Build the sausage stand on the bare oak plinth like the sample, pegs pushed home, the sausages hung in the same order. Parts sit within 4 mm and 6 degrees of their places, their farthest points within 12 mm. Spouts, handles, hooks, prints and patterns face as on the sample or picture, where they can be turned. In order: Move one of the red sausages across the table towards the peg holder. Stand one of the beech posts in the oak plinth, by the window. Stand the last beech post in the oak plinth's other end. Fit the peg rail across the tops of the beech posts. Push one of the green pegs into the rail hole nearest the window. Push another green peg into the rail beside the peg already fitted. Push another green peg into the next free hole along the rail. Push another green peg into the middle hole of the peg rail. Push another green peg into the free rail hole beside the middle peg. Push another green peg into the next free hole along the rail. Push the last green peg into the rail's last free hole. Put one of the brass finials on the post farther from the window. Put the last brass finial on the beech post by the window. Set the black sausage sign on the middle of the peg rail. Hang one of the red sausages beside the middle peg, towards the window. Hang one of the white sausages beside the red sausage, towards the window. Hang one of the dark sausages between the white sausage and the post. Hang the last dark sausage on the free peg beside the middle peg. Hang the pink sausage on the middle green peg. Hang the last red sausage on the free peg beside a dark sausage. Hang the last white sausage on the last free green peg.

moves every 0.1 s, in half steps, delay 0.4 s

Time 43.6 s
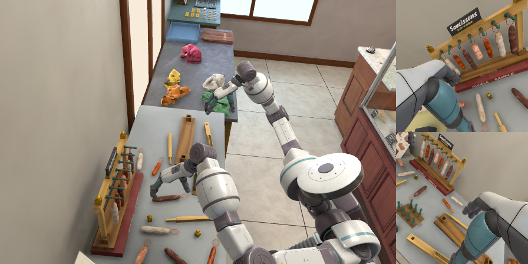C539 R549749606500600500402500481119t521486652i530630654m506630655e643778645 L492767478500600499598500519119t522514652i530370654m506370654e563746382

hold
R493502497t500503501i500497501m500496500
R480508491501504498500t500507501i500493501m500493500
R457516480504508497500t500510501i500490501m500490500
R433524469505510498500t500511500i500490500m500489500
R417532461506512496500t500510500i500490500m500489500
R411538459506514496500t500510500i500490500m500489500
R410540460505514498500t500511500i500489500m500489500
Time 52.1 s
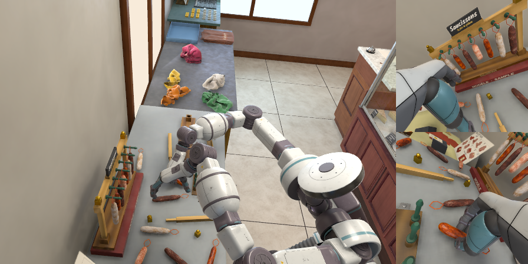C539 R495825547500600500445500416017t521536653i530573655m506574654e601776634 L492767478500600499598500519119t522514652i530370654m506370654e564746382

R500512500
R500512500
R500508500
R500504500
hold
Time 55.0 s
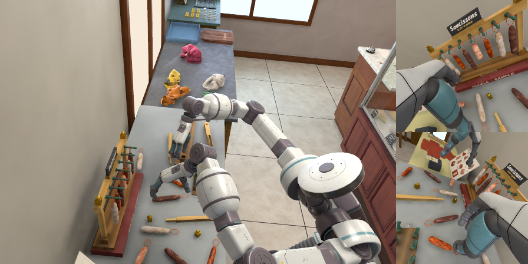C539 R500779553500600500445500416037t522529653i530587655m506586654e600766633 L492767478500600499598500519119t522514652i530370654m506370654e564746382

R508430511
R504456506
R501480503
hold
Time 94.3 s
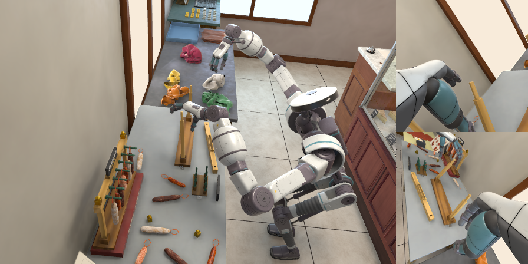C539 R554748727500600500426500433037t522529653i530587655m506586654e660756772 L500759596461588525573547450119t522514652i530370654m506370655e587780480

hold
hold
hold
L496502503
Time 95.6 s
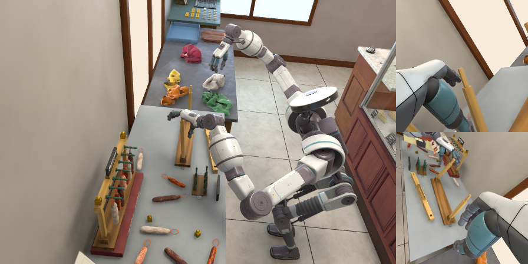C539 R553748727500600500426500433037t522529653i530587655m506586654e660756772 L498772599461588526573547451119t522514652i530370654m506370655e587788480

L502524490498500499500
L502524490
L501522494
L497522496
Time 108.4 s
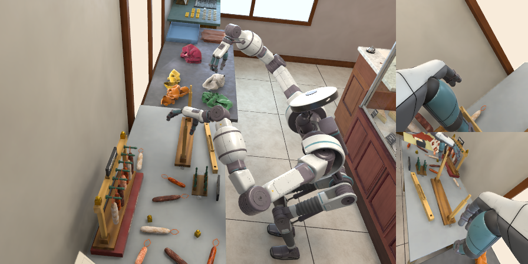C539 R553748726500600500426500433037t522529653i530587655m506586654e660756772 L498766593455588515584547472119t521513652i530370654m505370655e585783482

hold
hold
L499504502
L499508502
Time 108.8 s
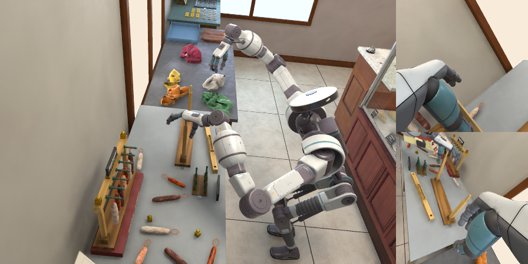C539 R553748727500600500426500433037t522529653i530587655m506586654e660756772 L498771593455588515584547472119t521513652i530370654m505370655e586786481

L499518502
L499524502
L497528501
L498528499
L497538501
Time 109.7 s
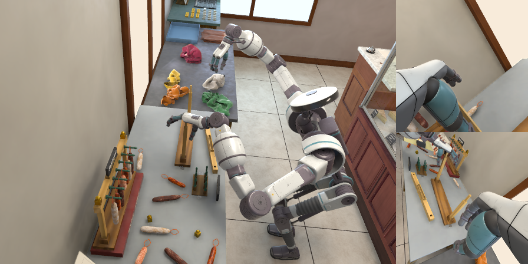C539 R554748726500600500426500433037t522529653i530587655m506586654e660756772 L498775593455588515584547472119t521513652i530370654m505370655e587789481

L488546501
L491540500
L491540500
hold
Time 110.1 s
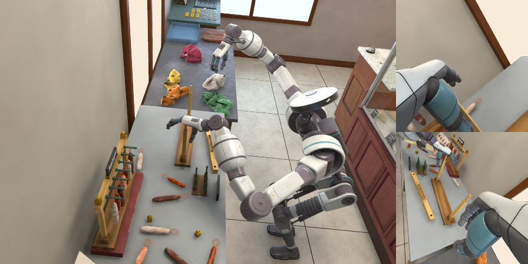C539 R554748727500600500426500433037t522529653i530587655m506586654e660756772 L498780593456589514584546472119t521513652i530370654m505370655e587790480

hold
hold
L491530500
L494518499
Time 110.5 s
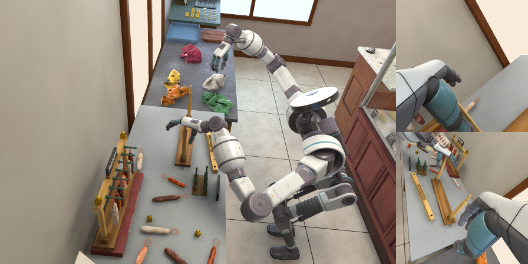C539 R554748727500600500426500433037t522529653i530587655m506586654e660756772 L498782593456589514584546472119t521513652i530370654m505370655e587792480

L496490500
L500460500e497478501
L505432503e493462506
L513424506500498500500t500493502i500504501m500502500
L525456518500494496500t500489502i500508501m500505500
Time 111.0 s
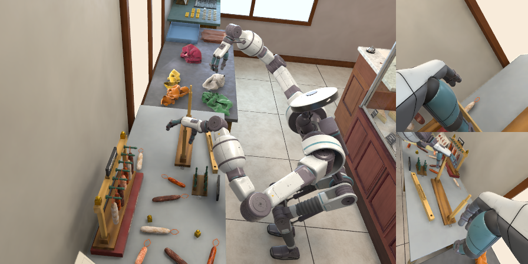C539 R554748727500600500426500433037t522529653i530587655m506586654e660756772 L498782593456589514584546471119t521513652i530370654m505370655e587791480

L538494531499490488500t500487502i500510501m500508500
L551530542499486484500t500488500i500510500m500510500
L563550549498484481500t500491500i500510500m500511500e473494545
L568562554497482479500t500492500i500510500m500511500e470496550
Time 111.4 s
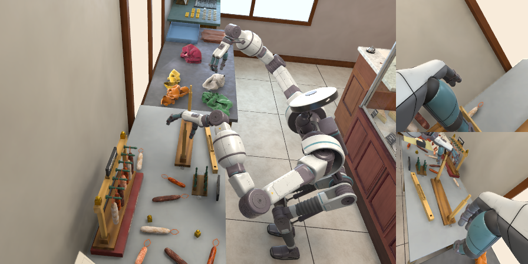C539 R553748726501600500426500433037t522529653i530587655m506586654e660756772 L498772594456589515584546472119t521513652i530371654m505370655e585785482

L569560555497482479500t500491500i500511500m500511500e468500554
L569562555495482478500t500490500i500511500m500511500e467502562
L568562554496482476500t500491500i500511500m500511500e467506566
L568562554498482477500t500492500i500511500m500511500e470506563
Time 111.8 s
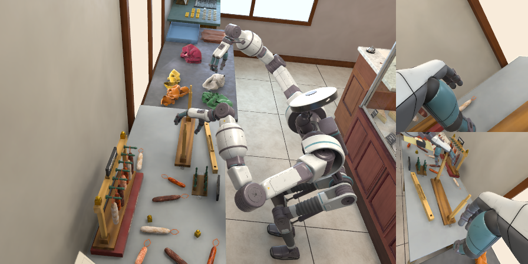C539 R553748726501600500426500433037t522529653i530587655m506586654e660756772 L509775602464593510591537480093t521497654i530385655m505381655e581783489

L568562552498484477500t500492500i500505500m500511500e475480553
L568560552497484479500t500493500i500505500m500505500e480444548
L565560550497484479500t500498500m500505500e483426545
L555560543498486481500t500502500i500501500m500501500e488432539
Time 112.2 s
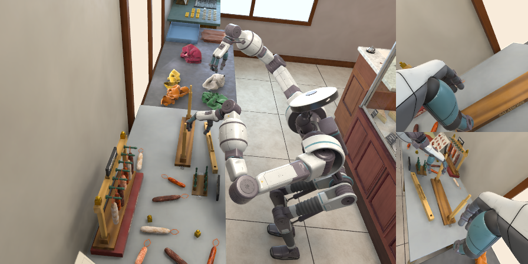C539 R554748726500600500426500433037t522529653i530587655m506586654e660756772 L525788613478597504597522492069t521486654i530399655m505395655e574784501

L541558530498490486500t500496499i500504499m500504499e494446528
L523544517500494491500t500499500i500501500m500501500e498466514
L509530504500498496500t500496500i500502500m500502500e501482503
L500514500t500501500i500498500m500499500e502492496
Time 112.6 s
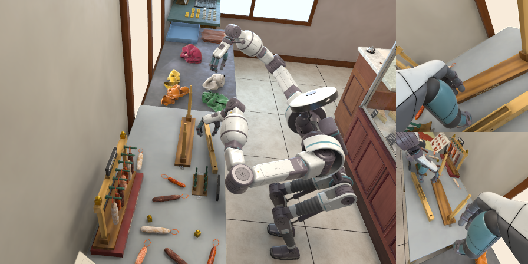C539 R553748726501600500426500433037t522529653i530587655m506586654e660756772 L540801623493600501600507504052t521478654i530406655m506404655e570775511

Lt500500499i500499500
L500500500t500501500
hold
L500502500
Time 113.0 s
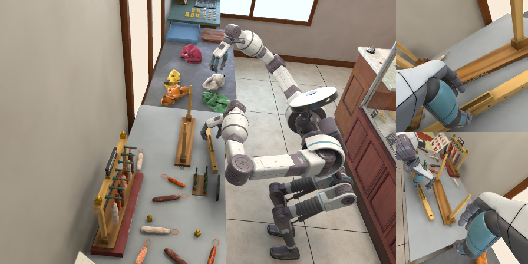C539 R553748727500600500426500433037t522529653i530587655m506586654e660756772 L545811628499600500600501510049t521477654i530408655m506407655e569767515

L500506500
L500512500
L500524500
L500536500
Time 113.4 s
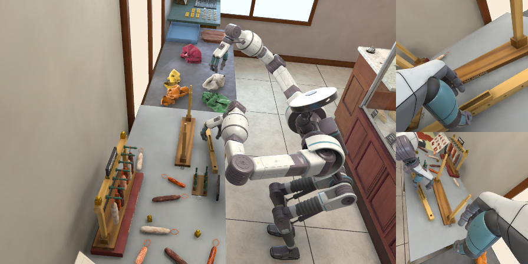C539 R553748727500600500426500433037t522529653i530587655m506586654e660756772 L546811627500600500600500510050t521478653i530407655m506406654e569767515

L498544499
L498544499t500497500i500502500m500501500e500518496
L501540498t500494500i500505500m500505500
L501534498i500505500
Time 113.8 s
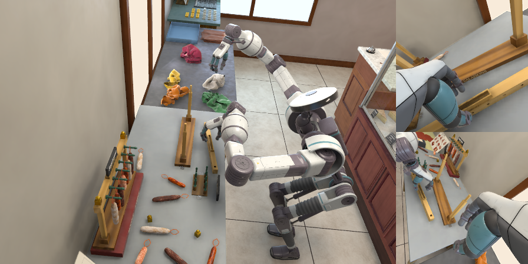C539 R554748726500600500426500433037t522529653i530587655m506586654e660756772 L546814627500600500600500510050t521478653i530407655m506406654e569769515

L500524500t500495500i500505500m500505500
L500512500t500495500i500505500m500505500
Li500505500m500505500
L502502501t500495500i500505500m500505500
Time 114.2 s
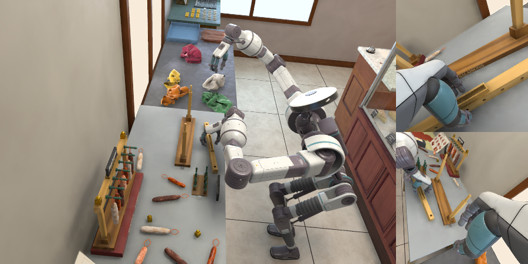C539 R553748726500600500426500433037t522529653i530587655m506586654e660756772 L545823627500600500600500510046t521475654i530409655m506408654e569773514

Lt500495500i500505500m500505500
Lt500495500i500505500m500505500
Lt500495500i500500499m500505500
Lt500499500i500501500m501500500
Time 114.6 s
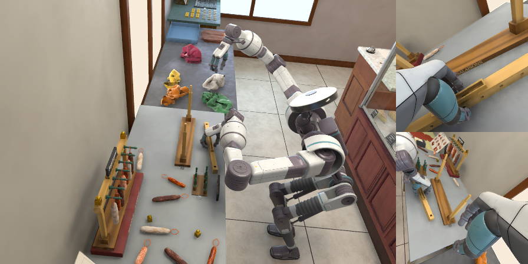C539 R553748726500600500426500433037t522529653i530587655m506586654e660756772 L545826627500600500600500510034t522469654i530415655m506414654e569775514

Lt500493498i500505499m500501499
Lt501486496i500510498m500503498
L498500499t501482495i500512497m500506498
L498492499
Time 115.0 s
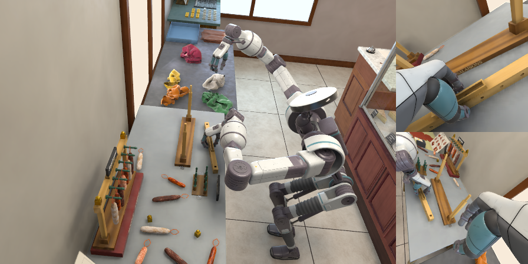C539 R553748726500600500426500433037t522529653i530587655m506586654e660756772 L545826627500600500600500510025t522465654i530420655m506420655e569775514

L500480500t501482495i499512497m500506498
L500462500
L499446502e501464503
L496430505500502500500
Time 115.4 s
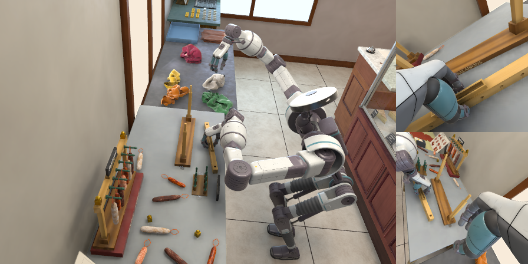C539 R553748726500600500426500433037t522529653i530587655m506586654e660756772 L545826627500600500600500509023t522463653i530420655m506420654e569775514

L492420512500506500500
L485412517498508499500
L478406523500510500500e501448516
L473402525500512500500e502446519
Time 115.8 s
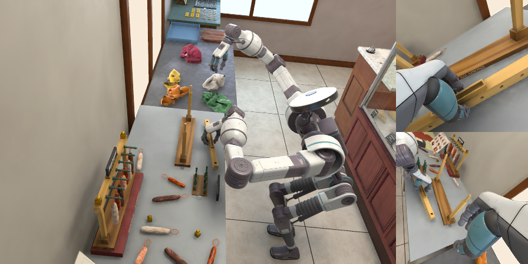C539 R553748726501600500426500433037t522529653i530587655m506586654e660756772 L545818627500600500600500509022t521463653i529421655m505420654e569772514

L470400521500510500500e503448517
L466402515500506500500e503454521
L465400513e504454520
L464404510501502503500e505454522
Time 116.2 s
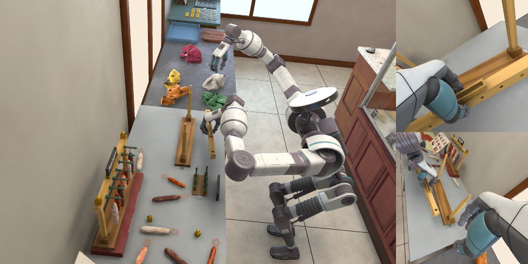C539 R553748726501600500426500433037t522529653i530587655m506586654e660756772 L542802631500600499600500504022t521463653i529421655m505420654e569762517

L463402509e508450521
L458406509e507456523
L453410511500502500500e506458529
L444416511e506462529
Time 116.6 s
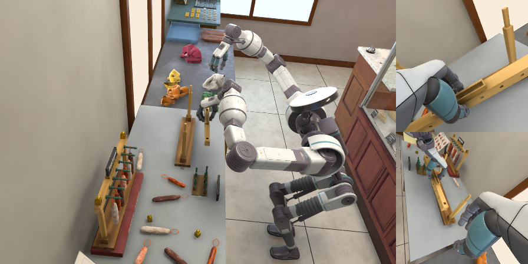C539 R553748726501600500426500433037t522529653i530587655m506586654e660756772 L535779635500600499600500499022t521463653i529421655m505420654e570752522

L438424511500504500500e504468533
L431432510501504503500e503472537
L429446511501504503500e503476537
L443472509
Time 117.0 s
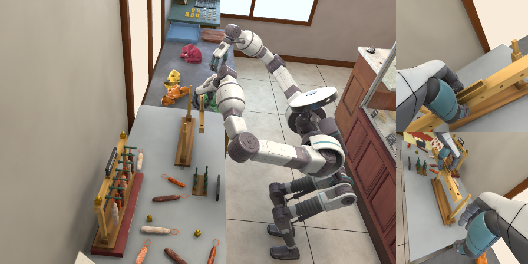C539 R553748726500600500426500433037t522529653i530587655m506586654e660756772 L525759637500600499600500497022t521463653i529421655m505420654e571742527

L462498506499502502500
L481514502
L494516499
L501512498
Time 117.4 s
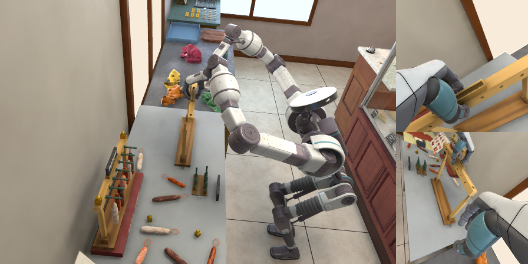C539 R553748726501600500426500433037t522529653i530587655m506586654e660756772 L511746639501600500600499495022t521463653i529421655m505420654e572736535

L503504499502500501500
Lt503483495i500513496
hold
hold
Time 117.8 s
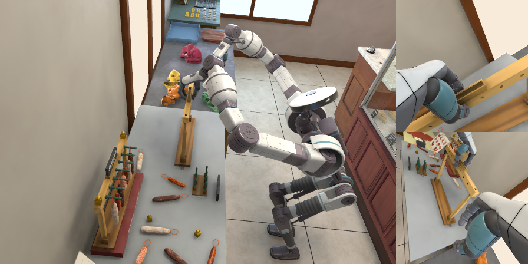C539 R553748726501600500426500433037t522529653i530587655m506586654e660756772 L508749640500600499600500494022t521463653i529421655m505420654e571737537

L500498500
L500500500501500503500
L498502499503500504500
L498506499503500504500
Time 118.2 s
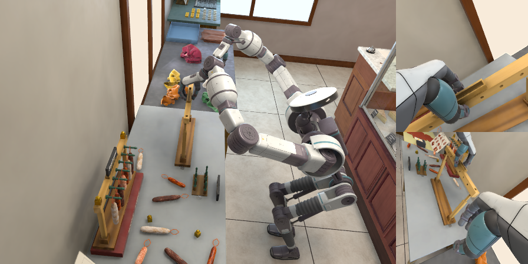C539 R553748727500600500426500433037t522529653i530587655m506586654e660756772 L508749640500600500600500494022t522463653i530421655m505420654e571738537

L500510500503500504500
L502514501
L500516500
L500516500
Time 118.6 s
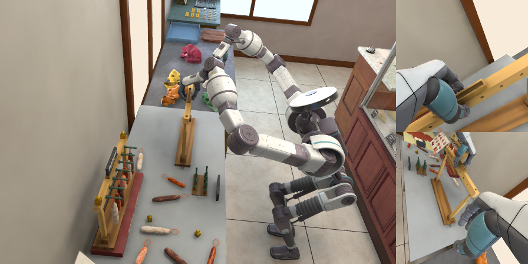C539 R553748727500600500426500433037t522529653i530587655m506586654e660756772 L507750640498600501600502494022t522463653i530421655m505420654e571738536

L500512500
L500512500
hold
hold
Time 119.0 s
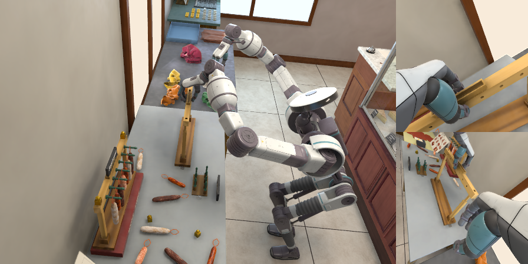C539 R553748726500600500426500433037t522529653i530587655m506586654e660756772 L507753640497600502600503494022t522463653i530421655m505420654e570741534

L499506502
L499504502
L498498499
L498494499503500499500
L498492499
hold
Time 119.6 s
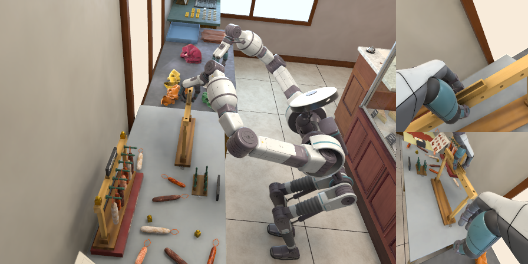C539 R554748726500600500426500433037t522529653i530587655m506586654e660756772 L507753640496600502600504494022t522463653i530421655m505420654e570741534

hold
L501500498
L498508499
L498512499
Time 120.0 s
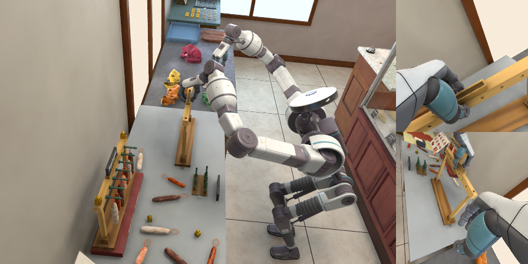C539 R553748727501600500426500433037t522529653i530587655m506586654e660756772 L507753640497600503600503494022t522463653i530421655m505420654e570741534

L500508500
L500504500
hold
hold
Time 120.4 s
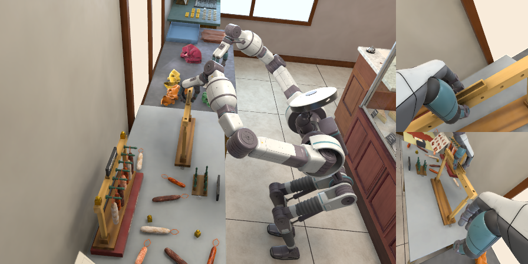C539 R554748726500600500426500433037t522529653i530587655m506586654e660756772 L507754640497600503600503494022t522463653i530421655m505420654e570742533

hold
L503502499t502475492i500518494m501507498e503496495
L503504499t503471490i500520492m501509497e503496495
L503510499t503470490i499521492
L502516501i499521492m500509497
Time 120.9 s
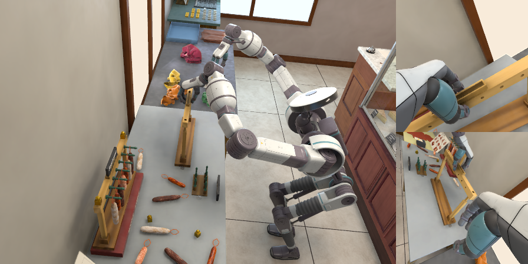C539 R553748726500600500426500433037t522529653i530587655m506586654e660756772 L507755640497600503600503494022t522463653i530421655m505420654e570743533

L502520501
L502520501
L502520501
L500522500
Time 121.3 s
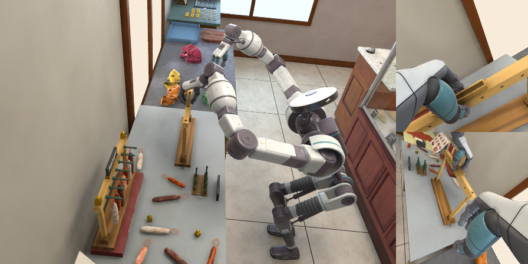C539 R553748727501600500426500433037t522529653i530587655m506586654e660756772 L507756639497600503600503494021t522463653i530421654m506421654e570743532

L500522500500502500500
L502522501
L500528504
L498530508
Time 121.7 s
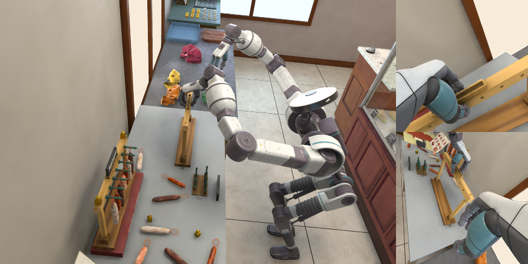C539 R553748726500600500426500433037t522529653i530587655m506586654e660756772 L507761640497600503600503494021t521463653i530421654m506421654e569745532

L498530510
L498528508t504470489i500520493m501510496e499506497
hold
hold
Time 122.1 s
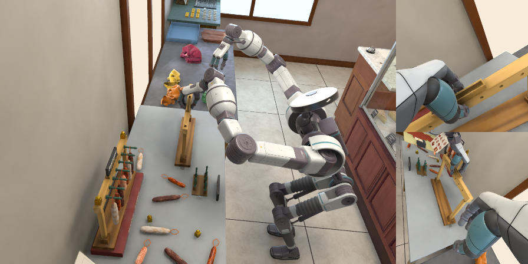C539 R554748726500600500426500433037t522529653i530587655m506586654e660756772 L507763638496600504600504494021t521463653i530422654m505421654e569747530

L499522511
L499524511
L499528513
L500532515
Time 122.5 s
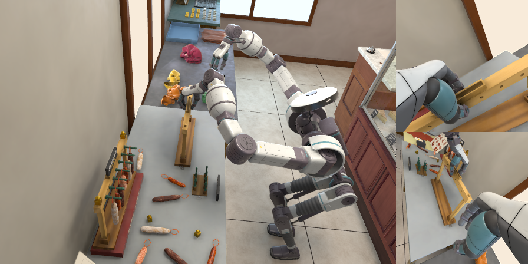C539 R554748726500600500426500433037t522529653i530587655m506586654e660756772 L507765638496600504600504494021t521463653i530422654m506421654e569747530

L500534515
L499534517
L500534515
L500536515
hold
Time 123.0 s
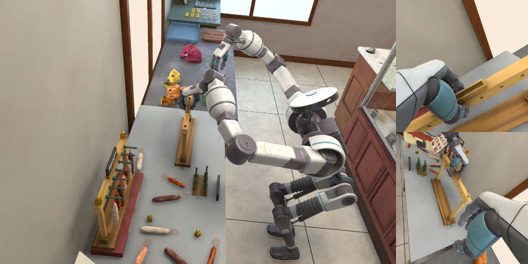C539 R554748726500600500426500433037t522529653i530587655m506586654e660756772 L507766639496600504600504494021t521463653i530422654m506421653e569748530

hold
hold
hold
L498534514
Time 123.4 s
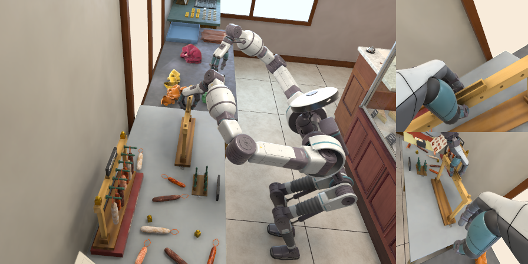C539 R554748726500600500426500433037t522529653i530587655m506586654e660756772 L508766639495600504600505494021t520462653i530422654m506421653e568748530

L499534517
L498534519
L498534519
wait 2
L498532514t503477493i499515495m500507498
L499528513t501492499i500505499m500502500
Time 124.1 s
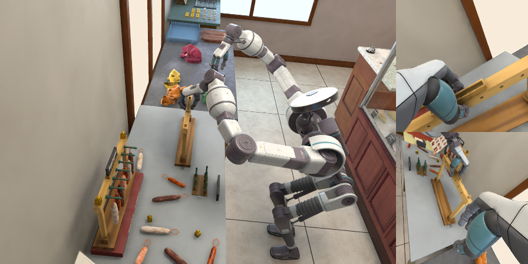C539 R554748726500600500426500433037t522529653i530587655m506586654e660756772 L508766640496600504600505494021t520463653i530422654m506421653e568748531

L498518508t500501500i501500500m500499500
L499508502i501500500
L498498499t502501500i500499500
L501494498m500499500
Lt502502500i500497500m500497500
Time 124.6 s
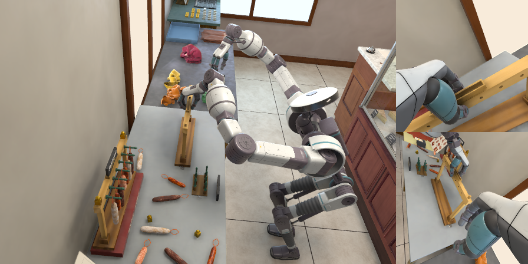C539 R554748726500600500426500433037t522529653i530587655m506586654e660756772 L508767641496600504600504494022t518463653i529421654m506420654e568748531

L501496498t502506500i500493500m500492500
L500490500t502508500i500490500m500491501
L500482500t501506500i500494500m500494501
L500468500m500498501e506476507
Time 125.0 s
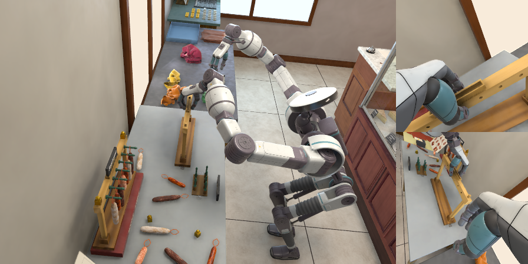C539 R554748727500600500426500433037t522529653i530587655m506586654e660756772 L507766641497600503600503493026t519466653i530419655m506419654e568748531

L498458499
L500460500
L500472500
hold
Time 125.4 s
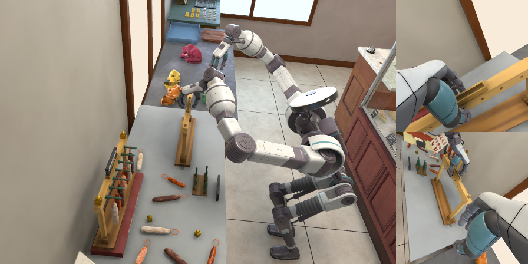C539 R553748726500600500426500433037t522529653i530587655m506586654e660756772 L508763640497600503600503493042t521473653i530410655m506410654e569747531

hold
L500502500
hold
hold
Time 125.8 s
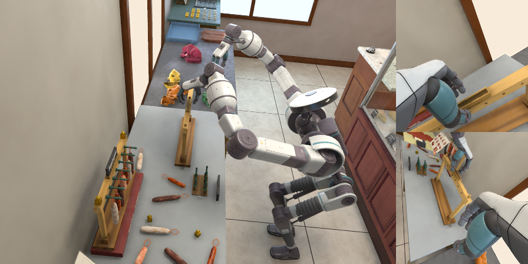C539 R554748727500600500426500433037t522529653i530587655m506586654e660756772 L508756640497600503600503493042t521473653i530411655m506410655e570743533

Lt500504501i499494501m500505497
Lt500516502i497481502m501521484
Lt501526502i494468501m502532462
Lt500534498i493469497m502529452
Lt500526497i494480496m502513462
